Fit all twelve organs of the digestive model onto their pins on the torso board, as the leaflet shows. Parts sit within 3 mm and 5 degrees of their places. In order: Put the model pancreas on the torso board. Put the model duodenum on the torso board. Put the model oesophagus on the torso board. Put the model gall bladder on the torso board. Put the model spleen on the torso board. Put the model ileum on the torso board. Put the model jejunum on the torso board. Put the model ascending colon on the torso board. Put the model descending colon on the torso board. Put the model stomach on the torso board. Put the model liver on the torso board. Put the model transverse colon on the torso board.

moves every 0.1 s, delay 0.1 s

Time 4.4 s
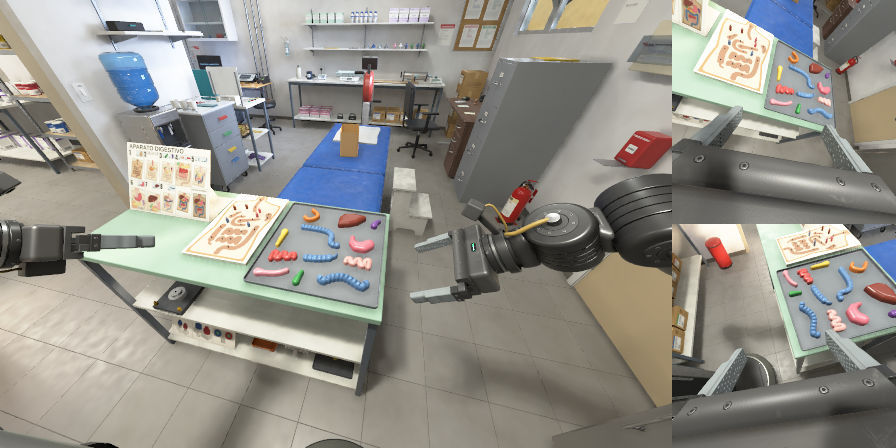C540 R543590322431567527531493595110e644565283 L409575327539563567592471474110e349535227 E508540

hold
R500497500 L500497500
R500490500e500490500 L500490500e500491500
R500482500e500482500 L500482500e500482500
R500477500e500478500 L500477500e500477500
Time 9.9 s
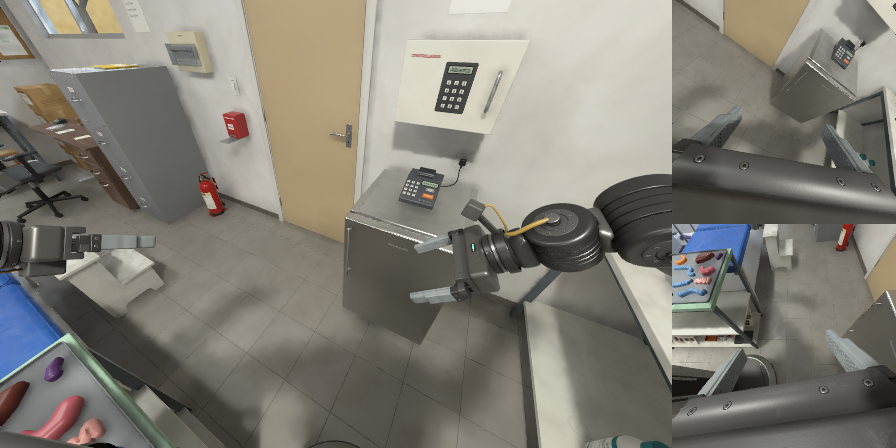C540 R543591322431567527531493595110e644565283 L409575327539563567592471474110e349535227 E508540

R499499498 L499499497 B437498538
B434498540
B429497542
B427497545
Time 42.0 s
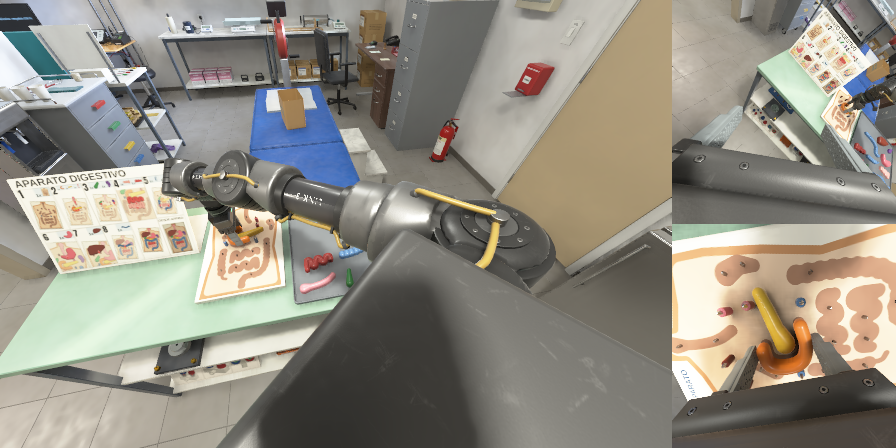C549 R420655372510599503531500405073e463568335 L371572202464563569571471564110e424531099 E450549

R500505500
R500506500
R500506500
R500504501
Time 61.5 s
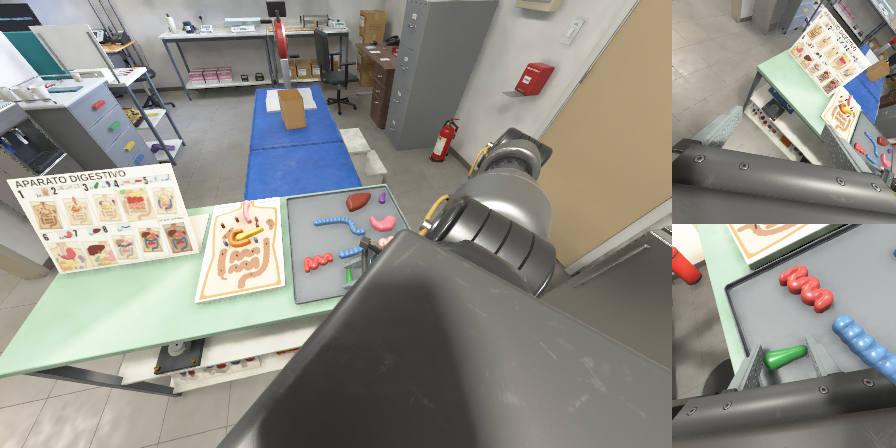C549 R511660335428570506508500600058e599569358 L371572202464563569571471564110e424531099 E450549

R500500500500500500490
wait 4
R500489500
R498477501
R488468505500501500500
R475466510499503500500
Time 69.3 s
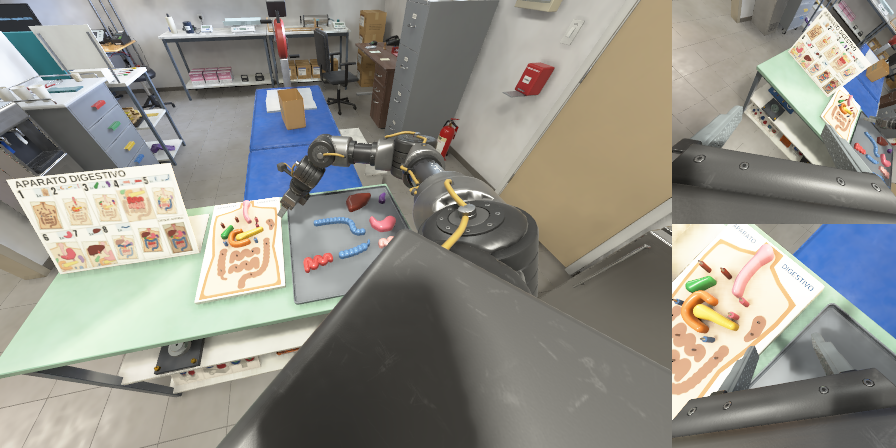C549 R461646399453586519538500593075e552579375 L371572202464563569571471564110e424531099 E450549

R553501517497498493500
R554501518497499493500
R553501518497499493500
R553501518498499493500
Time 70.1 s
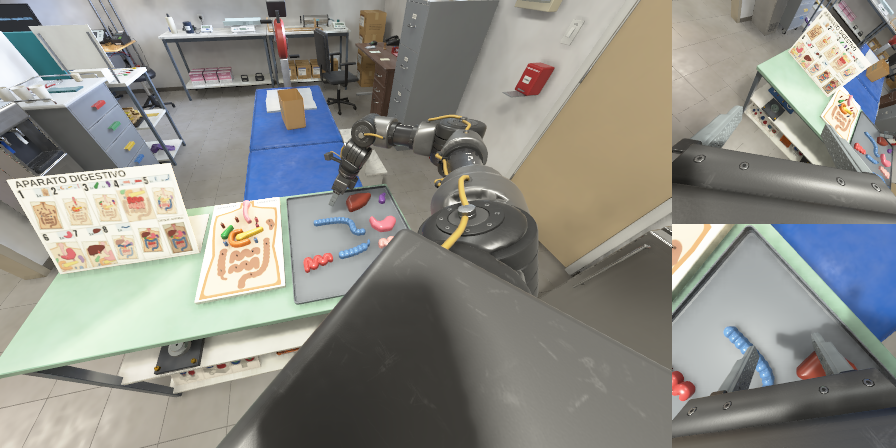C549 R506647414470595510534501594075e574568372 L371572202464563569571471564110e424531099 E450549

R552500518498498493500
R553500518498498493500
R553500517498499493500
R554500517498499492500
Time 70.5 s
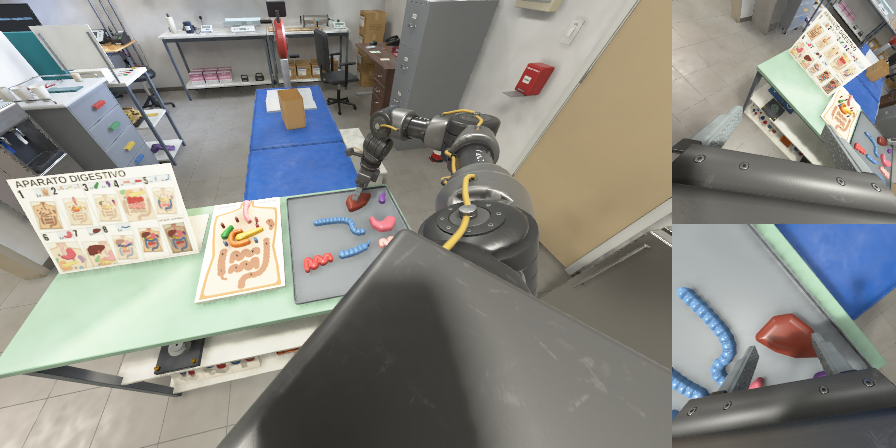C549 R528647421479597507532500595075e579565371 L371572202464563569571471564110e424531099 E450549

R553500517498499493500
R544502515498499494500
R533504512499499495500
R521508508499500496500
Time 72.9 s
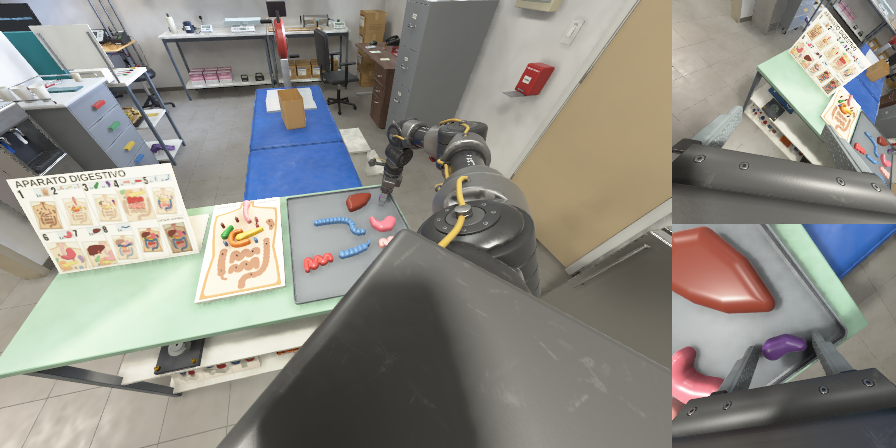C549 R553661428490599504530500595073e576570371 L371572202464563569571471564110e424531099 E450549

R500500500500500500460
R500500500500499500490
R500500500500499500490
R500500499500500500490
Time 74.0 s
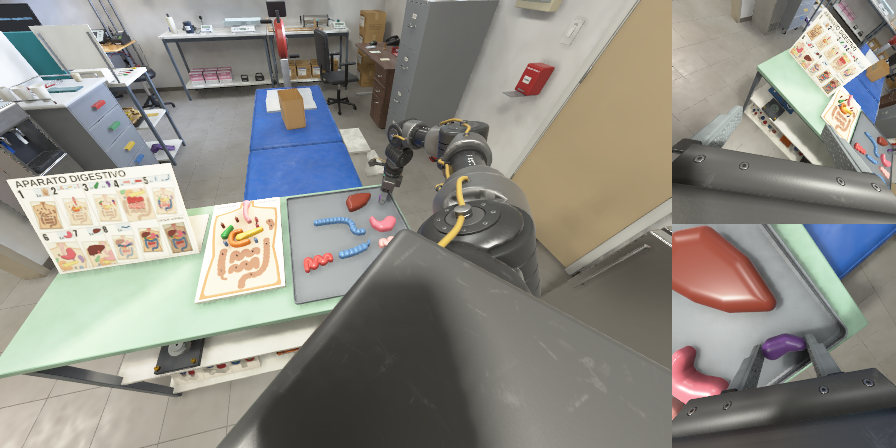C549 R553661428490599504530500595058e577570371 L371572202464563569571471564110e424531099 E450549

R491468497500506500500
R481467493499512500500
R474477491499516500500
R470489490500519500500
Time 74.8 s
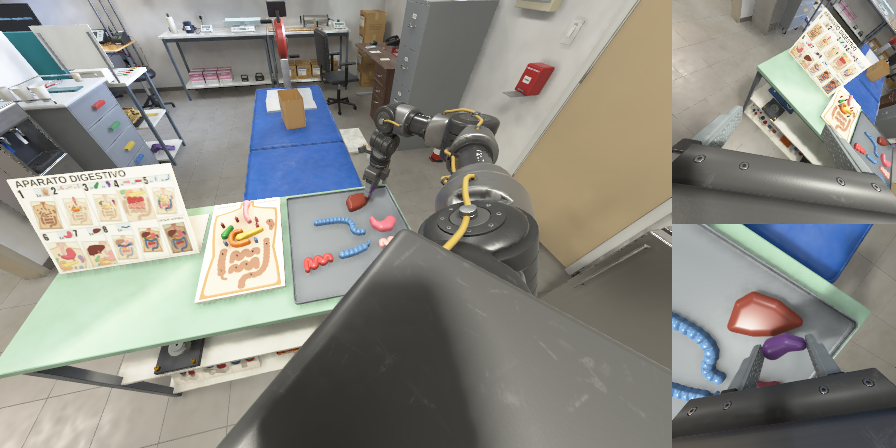C549 R537647422492599507562499579058e578565371 L371572202464563569571471564110e424531099 E450549

R470499490500520500500e486502505
R470500490500519500500e484502505
R469500490500519500500e480498507
R469500489500519500500e479496507
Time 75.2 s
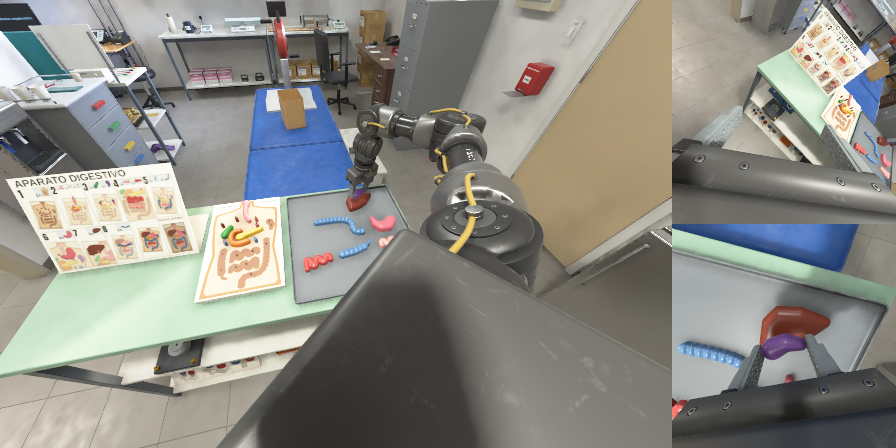C549 R524647418494599509581500558058e572566374 L371572202464563569571471564110e424531099 E450549

R470500490500519500500e478494507
R469499489500520500500e475495507
R469499489500520500500e475493506
R471500490500520500500e475493505
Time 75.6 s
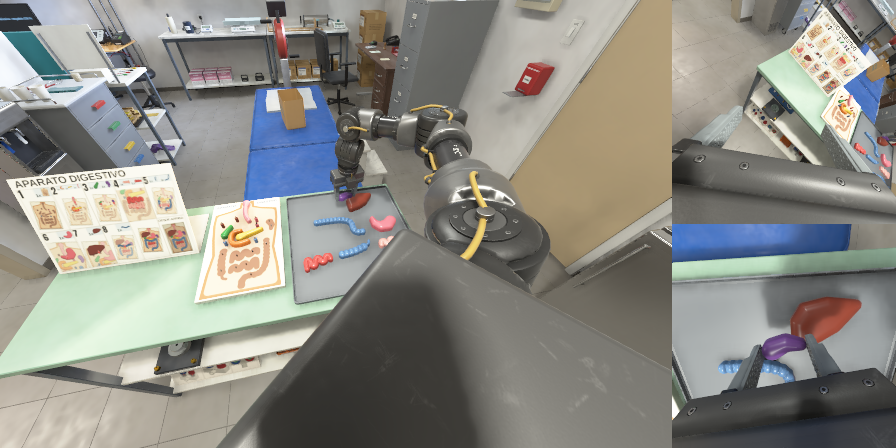C549 R511647414497599510594500533058e562564376 L371572202464563569571471564110e424531099 E450549

R470500490500520500500e471494505
R470500489499519500500e470493504
R470500489500519500500e468490504
R470500489500520500500e467490503
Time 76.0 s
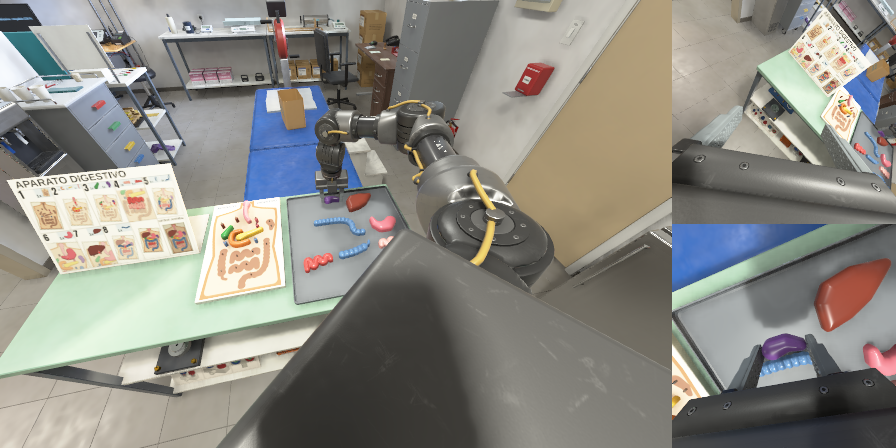C549 R498648409500599510600500505058e550562378 L371572202464563569571471564110e424532099 E450549

R470499489500519500500e467488501
R470499490500519500500e465490500
R470500490500519500500e466494498
R469501489500520500500e465495496
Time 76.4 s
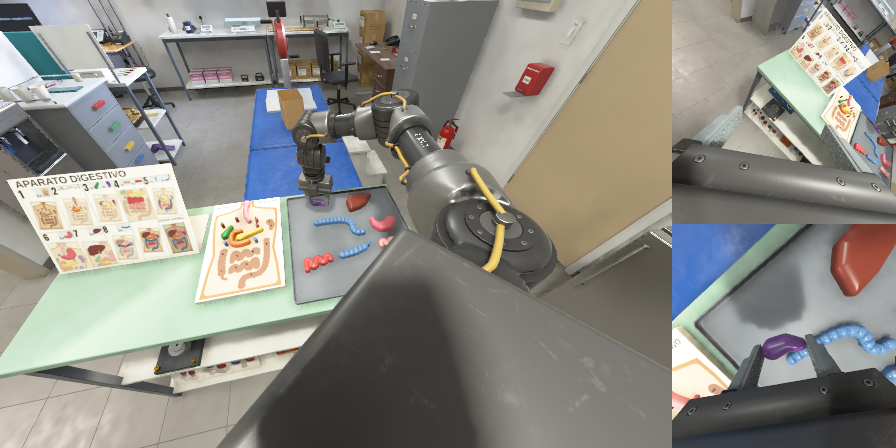C549 R486647405503599510597500477058e537557379 L371572202464563569571471564110e424532099 E450549

R469499489500520500500e464492495
R469499489500520500500e463492494
R470500489500519500500e464494493
R470500489500519500500e465498491
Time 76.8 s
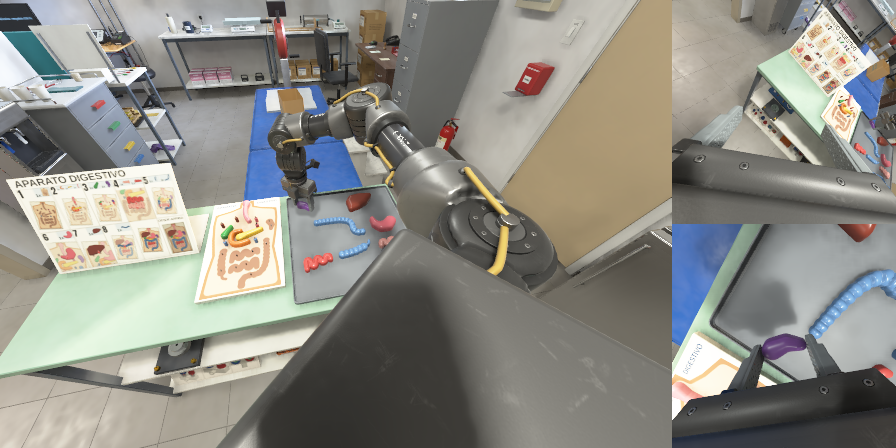C549 R473647400506599509586499450058e521554377 L371572202464563569571471564110e424532099 E450549

R470500489500519500500e466502490
R470500489500520500500e465501489
R469500489500520500500e464499485
R470499489500519500500
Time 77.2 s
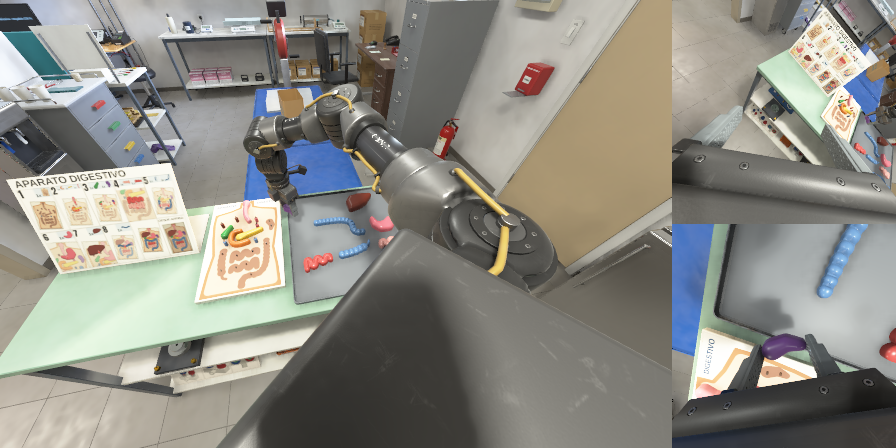C549 R460647396508599507569499427058e507554372 L371572202464563569571471564110e424532099 E450549

R469499488500519500500
R471501489500518500500
R475504491500516500500
R482507494500512501500
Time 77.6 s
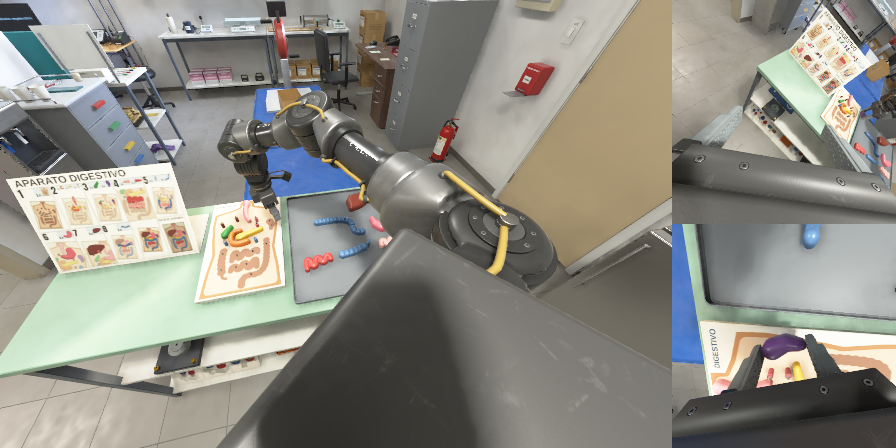C549 R447647391509599504546499411058e492556365 L371572202464563569571471564110e424532099 E450549

R490511497501506501500
R496512499501502500500
R500508500
R501503500
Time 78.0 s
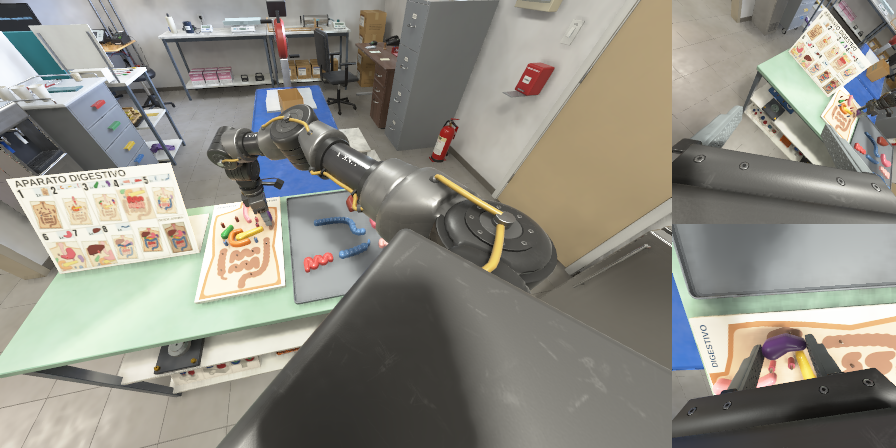C549 R442651389510599504536500407058e486560361 L371572202464563569571471564110e424532099 E450549

R500500500
hold
hold
hold
R500502500499500500500
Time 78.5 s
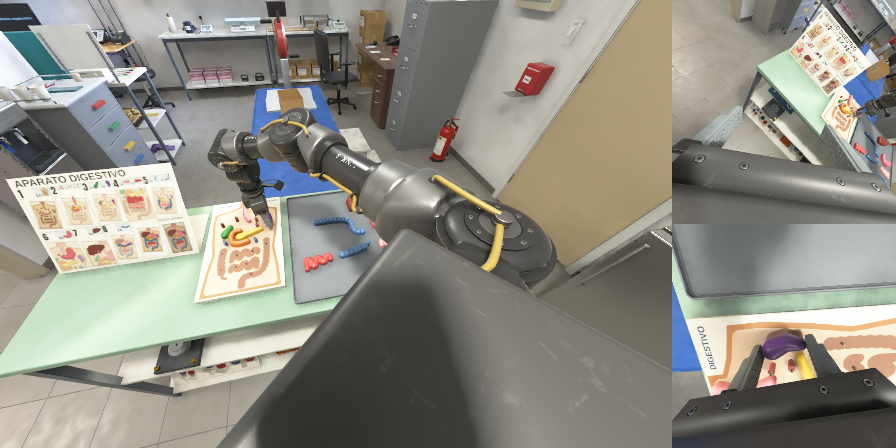C549 R442652389510599504536500407058e485561360 L371572202464563569571471564110e424532099 E450549

R500504500
R500506500
R500506501
R501506500
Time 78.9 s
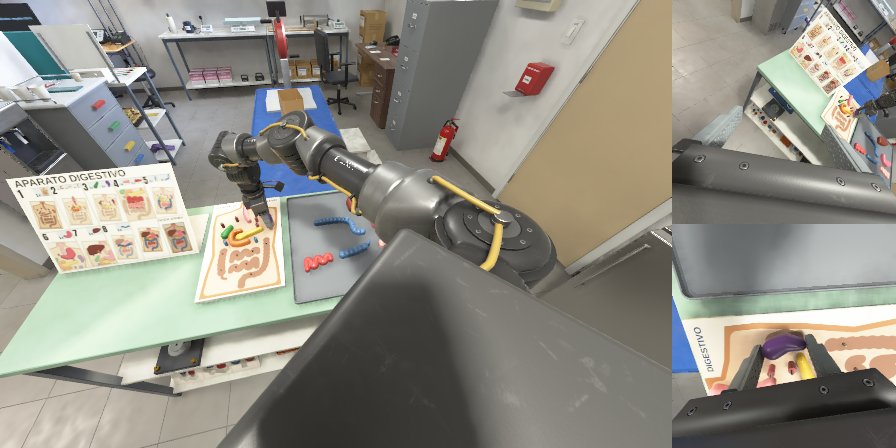C549 R442654389510599503536499407058e485562360 L371572202464563569571471564110e424532099 E450549

R501506500
R500506500
R500506500
R499506500
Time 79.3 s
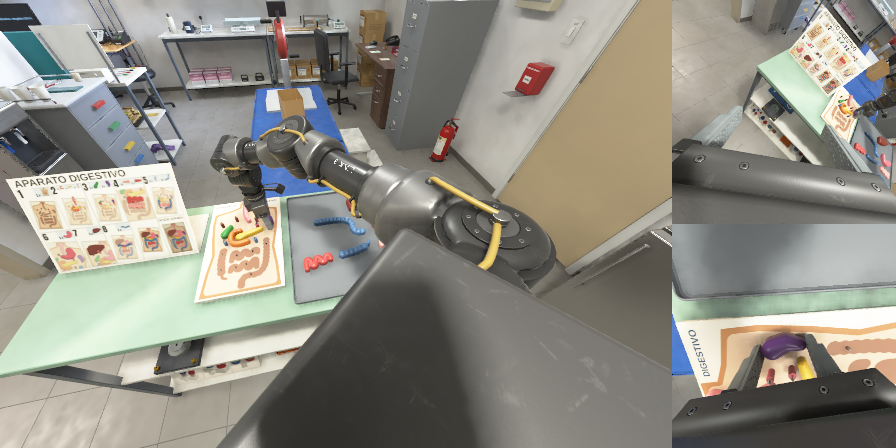C549 R442656389510599503536499407058e484564359 L371571202464563569571471564110e424532099 E450549

R499506500
R499504500
hold
hold
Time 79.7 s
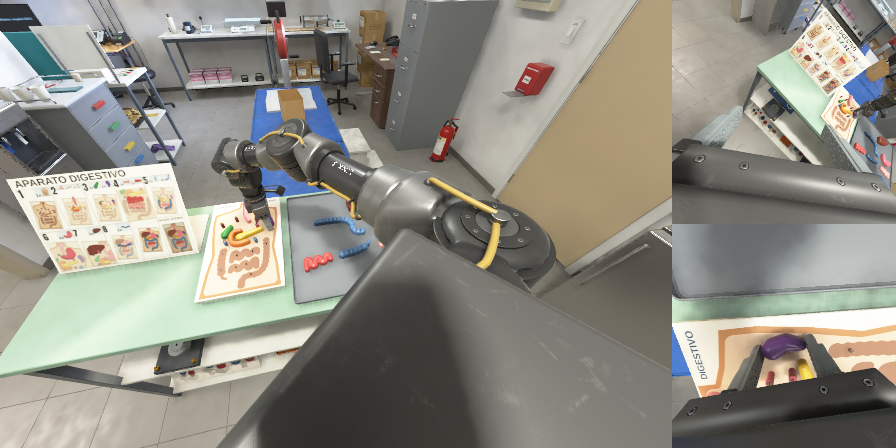C549 R442657390510599503536499407058e483565359 L371571203464563569571471564110e424532099 E450549

R500501501
hold
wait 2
R500500500
hold
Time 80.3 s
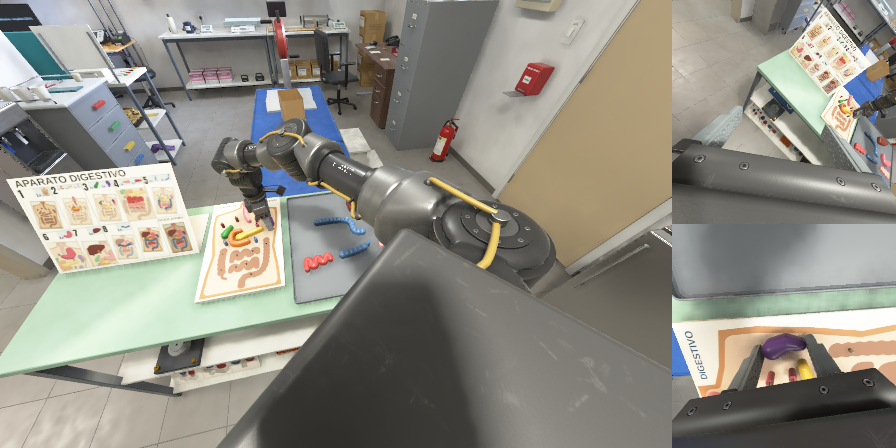C549 R442657390510599503536499407058e484565359 L371571202464563569571471564110e424532099 E450549

hold
hold
hold
R500500500500500500510
R500500500500500500506
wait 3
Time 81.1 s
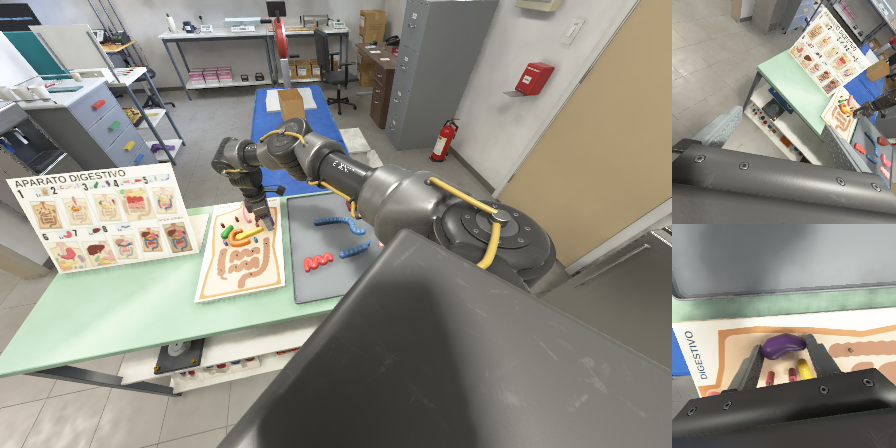C549 R442657389510599503536499407058e484565359 L371571202464563569571471564110e424532099 E450549

hold
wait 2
R500490500
R501480500500499500500
R508474499500494499500
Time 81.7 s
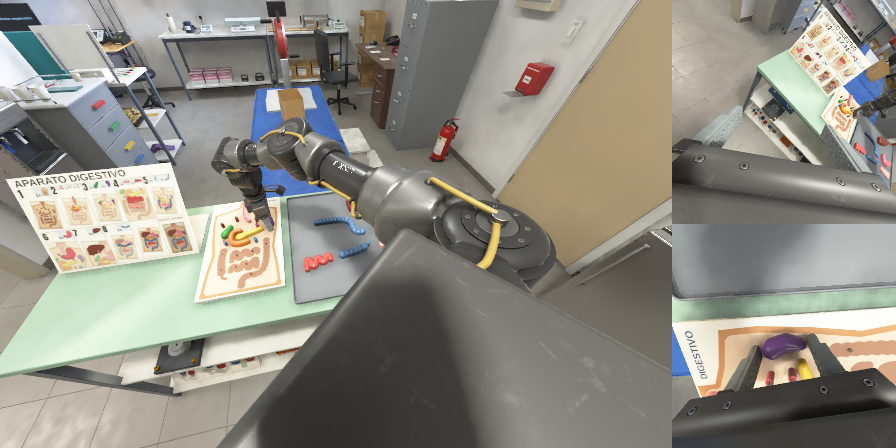C549 R442656389510599503536499407064e484564359 L371572202464563569571471564110e424532099 E450549

R517475497501489497500e519471515
R524483497502485496500
R527493496503483495489
R527500496503482495500
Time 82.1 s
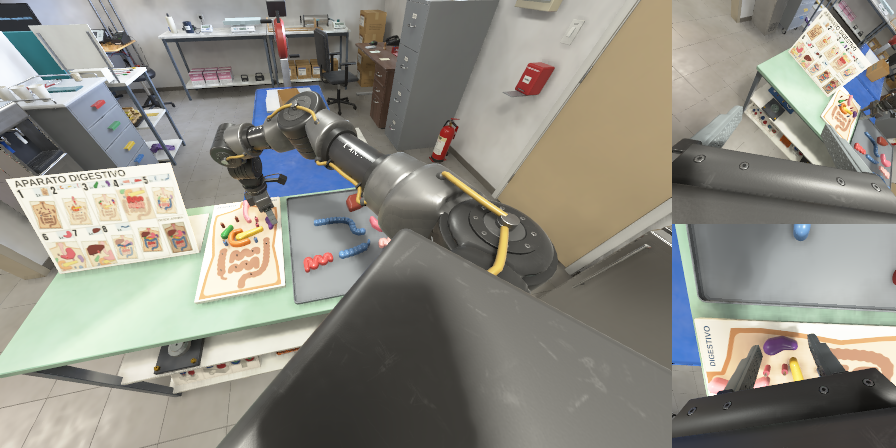C549 R448647389512599506548500412064e492554365 L371571202464563569571471564110e424532099 E450549

R526500497503482495500
R526500497503482495500
R526500497504482496500
R526499497504482496500
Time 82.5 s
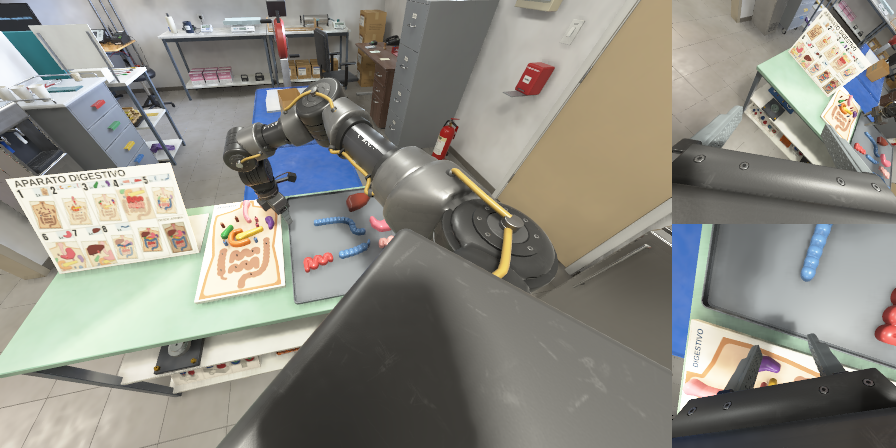C549 R459647387516598515569499428062e500550370 L371571202464563569571471564110e424532099 E450549

R526499497504482496500
R526500497504482497500
R525500497505482497500e521491507
R525499497505482497500e519493506
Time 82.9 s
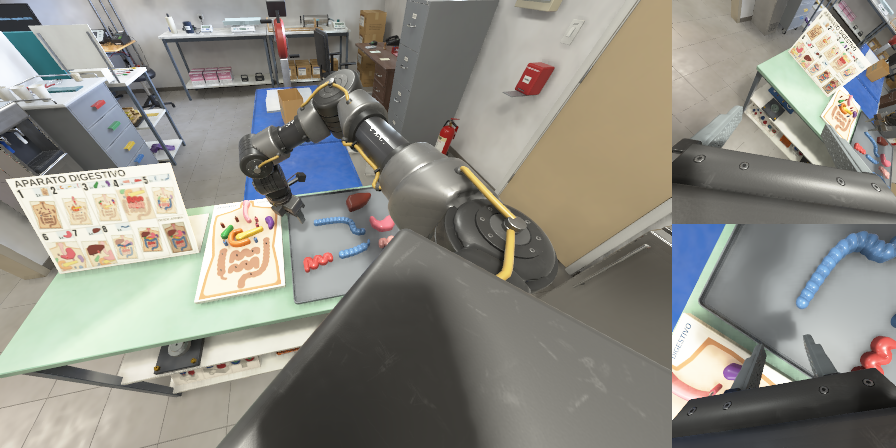C549 R470646386516595525586499449053e509548373 L371571202464563569571471564110e424532099 E450549

R525499497505482498500e521494506
R525499497506482498500
R525500497506482498500
R525500497505482499500
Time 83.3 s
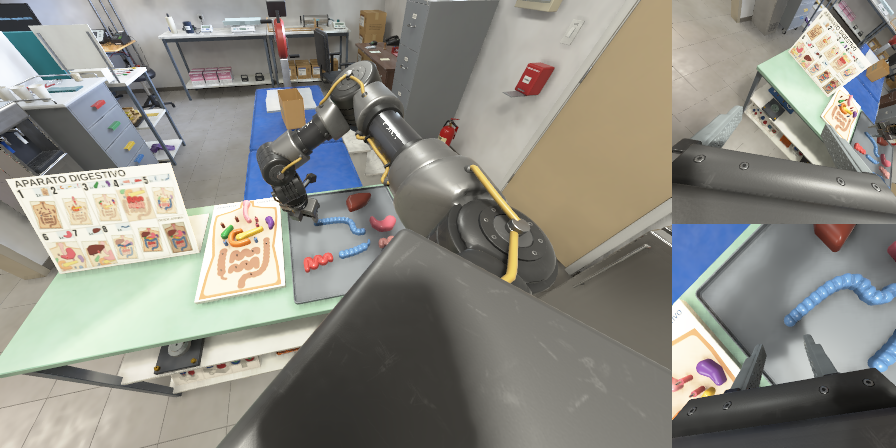C549 R480646385511592537596500473053e517545376 L371571202464563569571471564110e424532099 E450549

R524500497505482500500
R524499497506482500500
R524499496506482500500
R523500496505482500500
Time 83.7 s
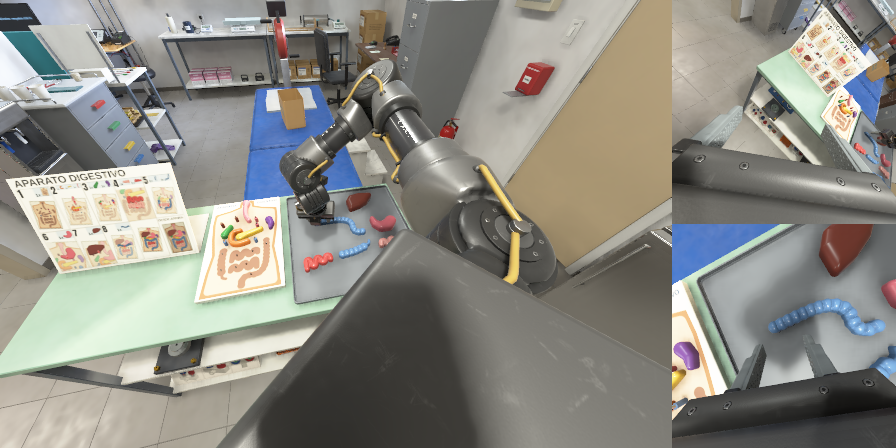C549 R490646383500589546600500500053e529545378 L371571202464563569571471564110e424532099 E450549

R523500496505482501500e550515503
R523500496505482501500e560521498
R524500495505482502500e572524494
R523500495505481503500e584523485
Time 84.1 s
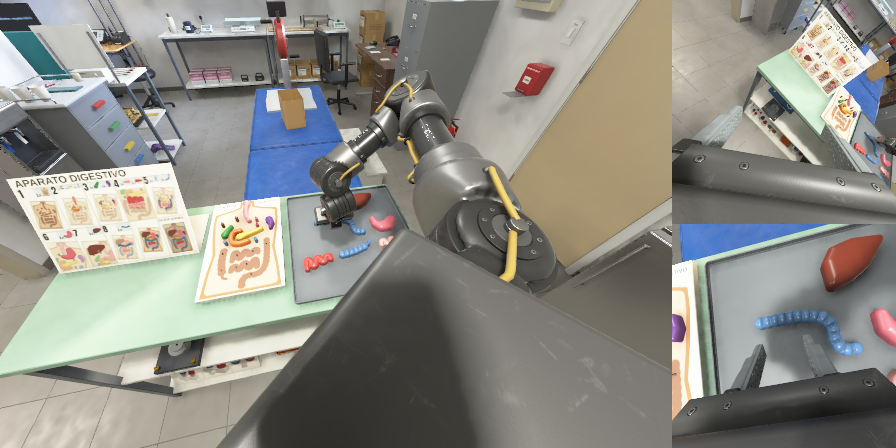C549 R500646381487585550597500526053e549551379 L371572202464563569571471564110e424532099 E450549

R523500494505482503500e590521474
R523499494505482503500
R522497496505483503500
R521497496505482504500
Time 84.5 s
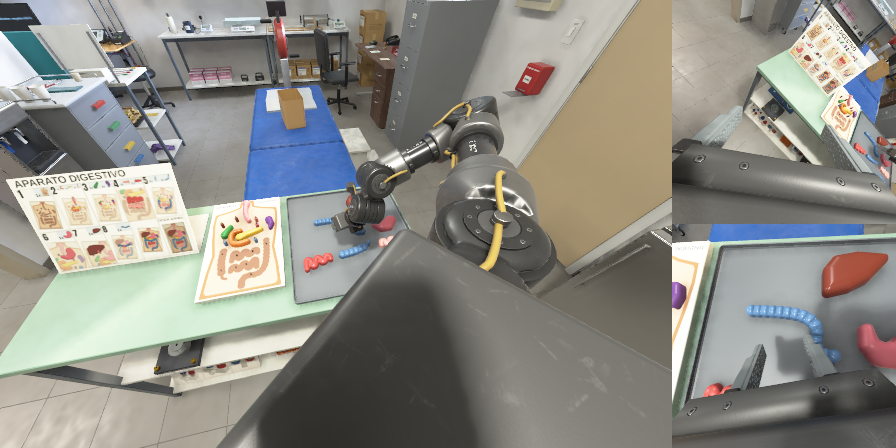C549 R510647379471581551587500550053e582559370 L371572202464563569571471564110e424532099 E450549

R521497495505481505500
R522497496504481506500
R522497495504481506500e537491464
R522498494504481506500
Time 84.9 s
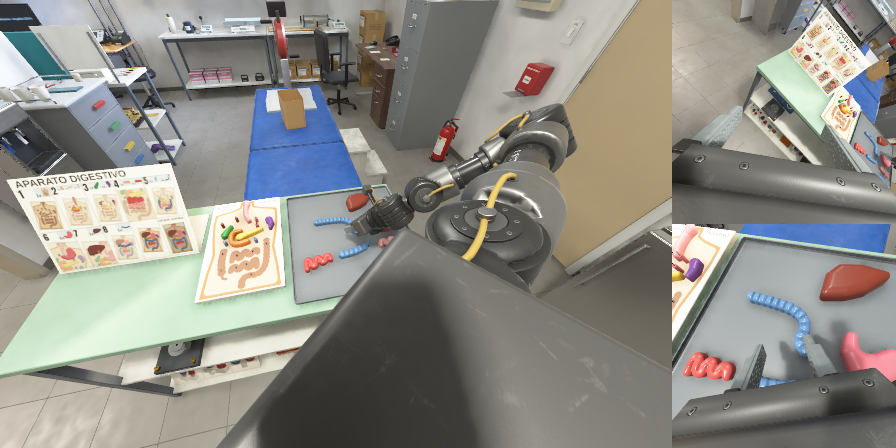C549 R519646377455576546572500570053e605556355 L371572202464563569571471564110e424532099 E450549

R522499493504481506500
R523499493503481506500
R523499493503481505500
R523499493502482505500
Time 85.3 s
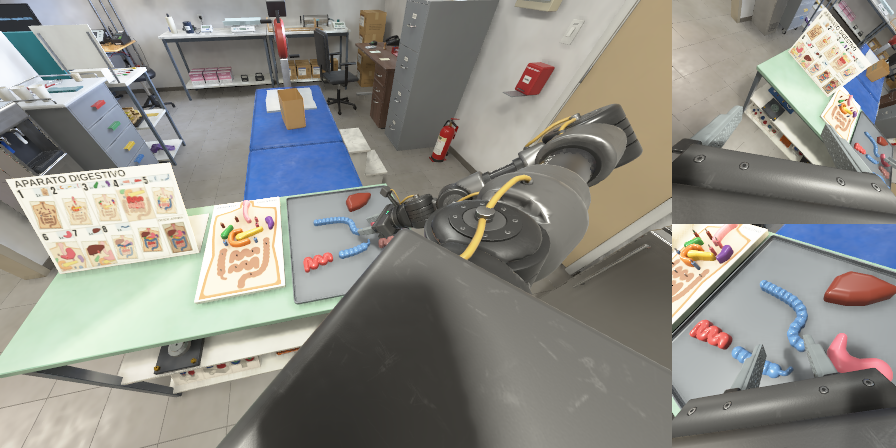C549 R529645374438570536550500587053e617552342 L371571202464563569571471564110e424532099 E450549

R523500492502482506500
R521502493501484505500e507498489
R516505494501487504500e502501497
R511510496500491503500e499504502
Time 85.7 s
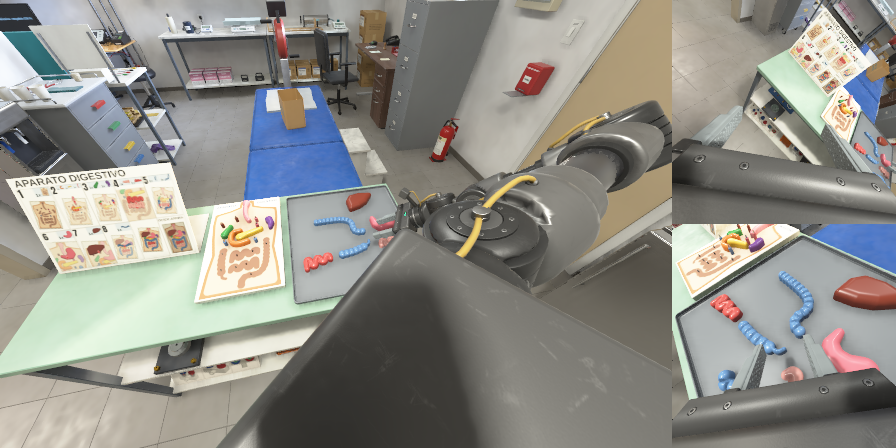C549 R538645371426564521527500596053e621549336 L371571202464563569571471564110e424532099 E450549

R506513498500495502500e496506507
R503510499e496504506
R501503500500499500500e498500503
hold
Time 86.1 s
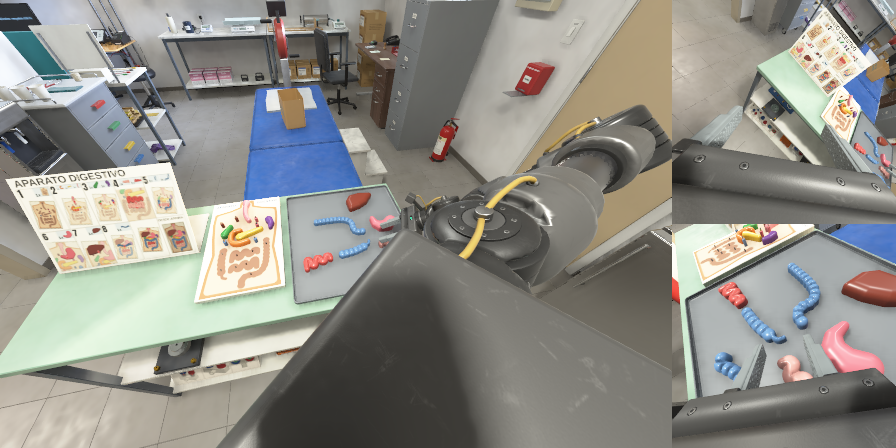C549 R541649370422562514518500598053e620551337 L371571202464563569571471564110e424532099 E450549

hold
R500509498
R500517497500499500500e490507515
R499520499e483507522
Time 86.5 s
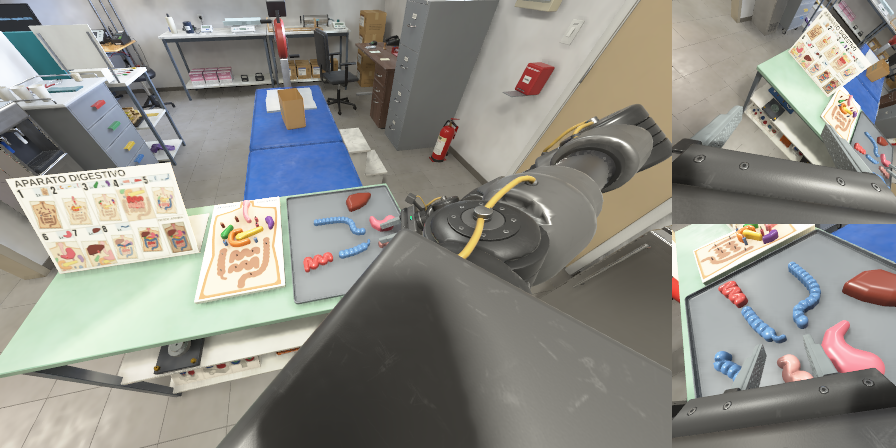C549 R542650370423562514517500598053e620551339 L371571202464563569571471564110e424532099 E450549

R500520500e481507524
R500516500e484507519
R500510499e488505513
R500504499
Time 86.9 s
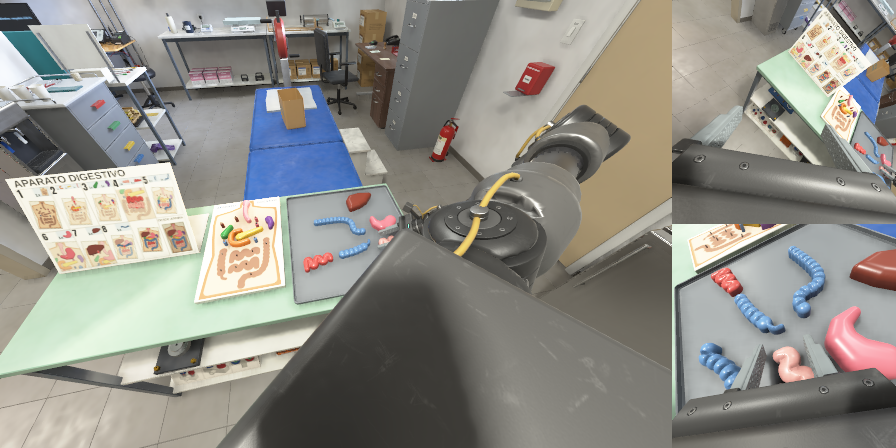C549 R542658369422562513516500599053e613554347 L371571202464563569571471564110e424532098 E450549

hold
hold
R500500500500500500460
R500500500500500500460
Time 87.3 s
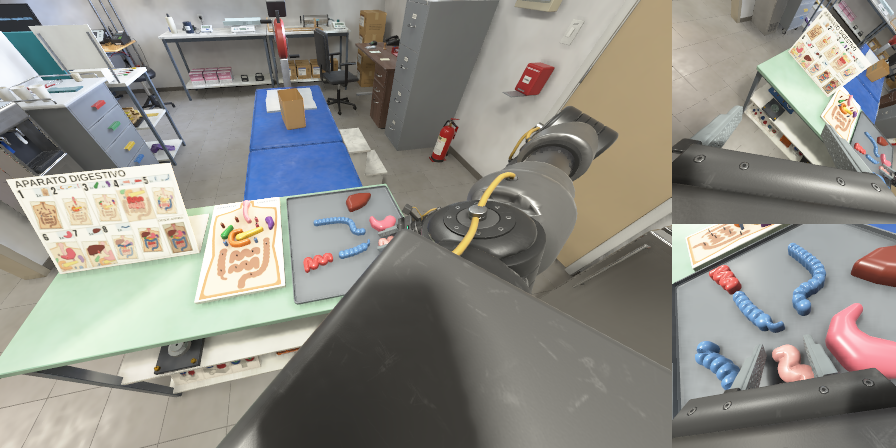C549 R541659369422562513517500599053e611555349 L371572202464563569571471564110e424532099 E450549

R500500500500500500460
R500500500500500500460
R500500500500500500490
R500501500500500500490
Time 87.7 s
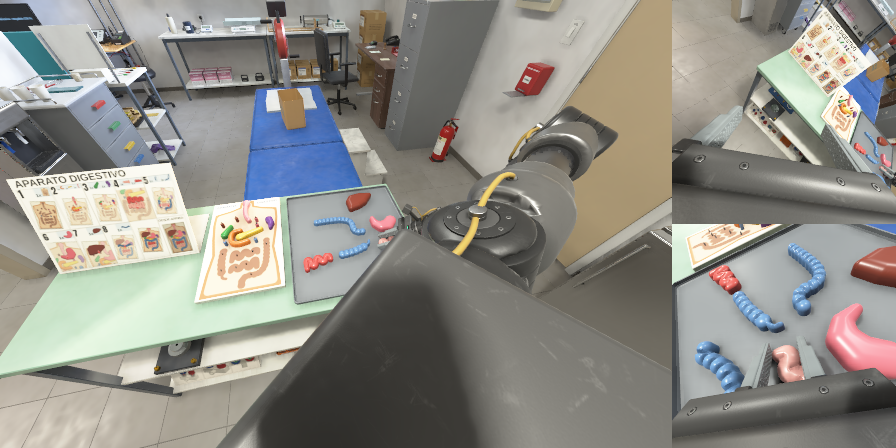C549 R541659369422562513517500599035e611555349 L371572202464563569571471564110e424532099 E450549

R500501500500500500490
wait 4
R500490500
R498478499e512483487 Le500501500
R488468497500500500490e509477488
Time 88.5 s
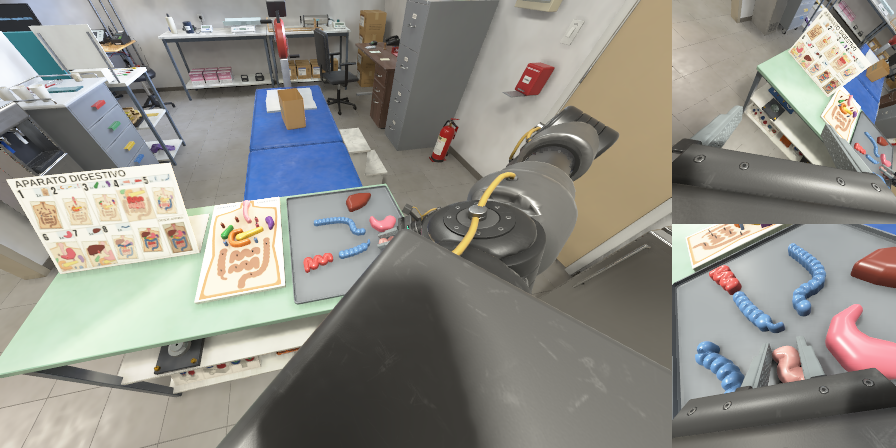C549 R541658369422562513517500599033e612554348 L371572202464563569571471564110e424532099 E450549

R475466494500499500490
R460475492500499500490
R451489490500498500500
R447498489
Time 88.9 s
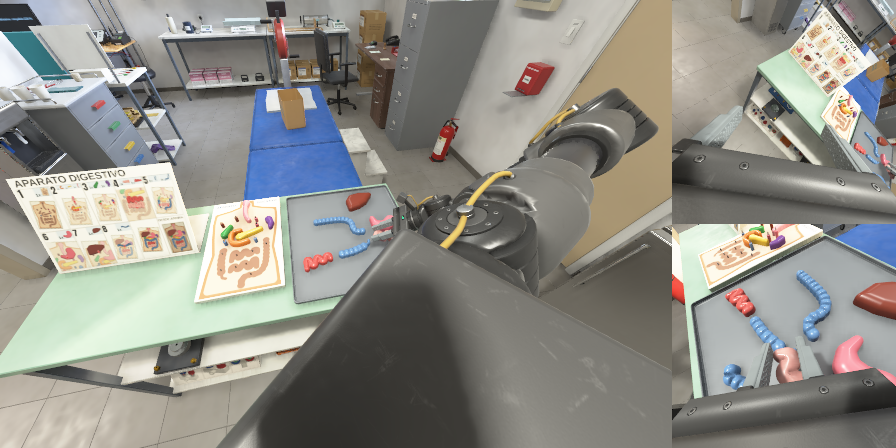C549 R532645367422562513516500599033e615547345 L371571203464563569571471564110e424532099 E450549

R447500489500498500500
R447499488
R447499488500498500500
R446499488
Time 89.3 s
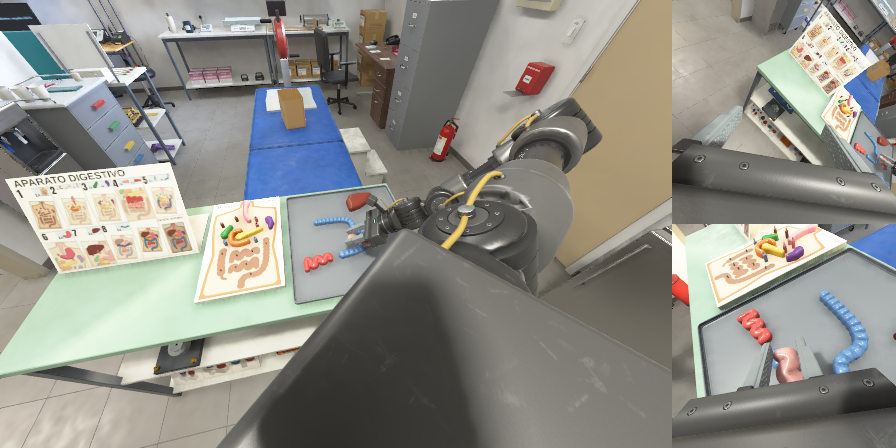C549 R510645362422562511513500599033e606555354 L371571202464563569571471564110e424532098 E450549

R447500488500499500500
R448500489500499500500
R448499489500498500500e455517524
R447499488500498500500e452517522
